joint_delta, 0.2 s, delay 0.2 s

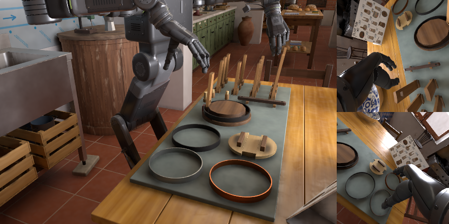R joints 84 88 -80 128 -96 57 -166, 372 -309 1096, 1 0 -100, 88 47 1, 96, tips 15 -12 123, 21 106 124, 4 106 125, -13 107 122, -28 104 102. L joints 93 63 -94 119 78 -65 5, 422 235 1060, 1 29 -96, -64 74 22, 30, tips 15 -24 125, 23 -69 126, 6 -69 125, -10 -40 66, -22 -39 59. Torso joints 389. Base. Camera 876 -950 1315, -61 68 -41, 75 66 -2

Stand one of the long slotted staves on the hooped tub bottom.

R493513497490520490462500 L493521517437659512215499t500500500i500500500m500500500r500500499l500500500 B500500500
